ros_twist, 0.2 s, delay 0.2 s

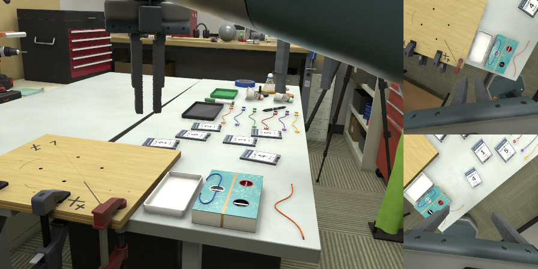R 658 -75 227, 0 0 -100, 0 -100 0, 128. L 609 322 226, -1 0 -100, -22 -97 0, 19. Camera 39 532 377, 83 -46 -32, -47 -88 4

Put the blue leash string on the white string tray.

right_twist: {linear: {x: 0.004, y: -0.059, z: -0.001}, angular: {x: 0.00, y: 0.00, z: 0.00}}
right_gripper: {position: 0.128}
left_twist: {linear: {x: 0.035, y: -0.187, z: -0.114}, angular: {x: 0.00, y: -0.02, z: -0.47}}
left_gripper: {position: 0.019}
